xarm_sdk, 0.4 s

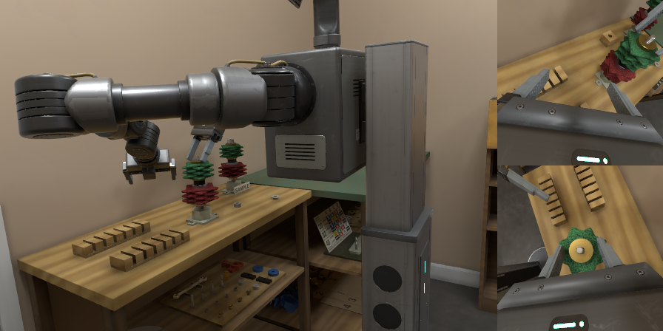R 521 -33 214, 11 56 -82, 98 -20 0, 62. L 531 155 189, 55 -57 -62, -72 -69 0, 110. Base. Camera -313 910 418, 55 -82 -19, -84 -55 -6
right.set_servo_cartesian([521.2, -33.3, 214.4, -180.0, -34.9, 78.6])
right.set_gripper_position(478)
left.set_servo_cartesian([530.6, 155.4, 188.7, -180.0, -51.9, -46.1])
left.set_gripper_position(850)
base.move(0.0, 0.0, 0.0)

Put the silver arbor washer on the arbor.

right.set_servo_cartesian([520.9, -34.6, 217.1, -180.0, -35.0, 78.6])
right.set_gripper_position(527)
left.set_servo_cartesian([530.5, 155.4, 188.7, -180.0, -51.9, -46.1])
